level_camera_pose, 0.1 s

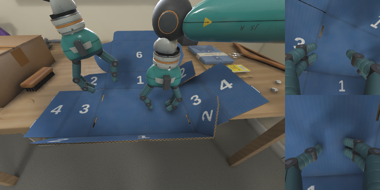R 55 269 249, 1 100 0, 100 -1 3, 40, tips 0 -28 145, 12 29 146, -12 29 146. L -124 204 288, 21 98 3, 91 -21 35, 57, tips 0 36 145, 12 -38 146, -12 -38 146. Base. Head 0 42. Camera 1038, 0 67 74, 100 0 0
R514567312501600500600499503040t500500500i500500500m500500500 L469551322521598503591479535057t500500500i500500500m500500500 B500500500 E500500

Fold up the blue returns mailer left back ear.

R514569312500600500600500503041t500499500 L455549328539592508587461529055i500502500m500502500
